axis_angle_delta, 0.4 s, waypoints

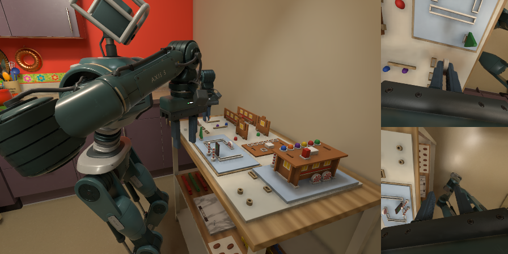R 310 -301 222, 0 0 -100, -76 -65 0, 40. L 394 172 114, 0 1 -100, -94 -34 0, 8. Base. Camera 336 -751 446, -2 92 -38, 100 2 0

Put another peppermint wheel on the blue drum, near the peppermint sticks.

right position: 0.0 0.0 0.0
left position: 1.5 -16.1 -0.8; rotation: -0.88 -0.47 0.02 0.3; gripper: 0.5
base: 0.0 0.0 0.0
